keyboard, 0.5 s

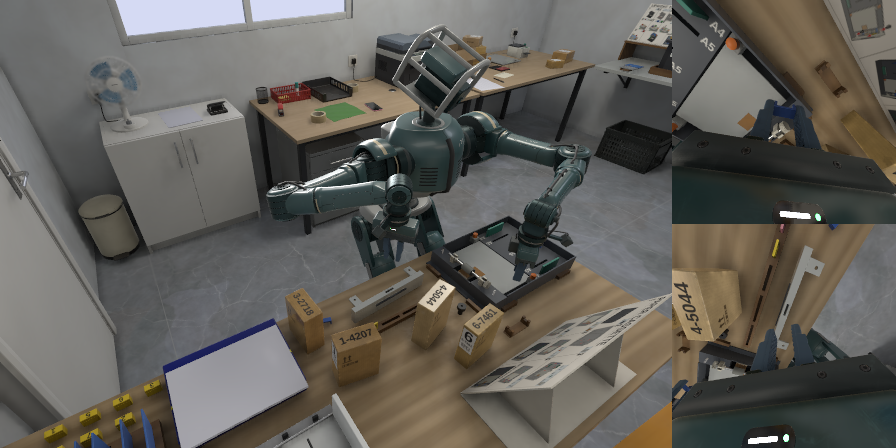R 141 683 752, 0 100 0, -92 0 40, 22. L 507 766 760, 1 100 0, -43 0 -90, 28. Base. Camera 1673, -1 61 79, 100 2 0

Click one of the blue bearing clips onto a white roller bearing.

L> a67 f6 w22 e30 x27
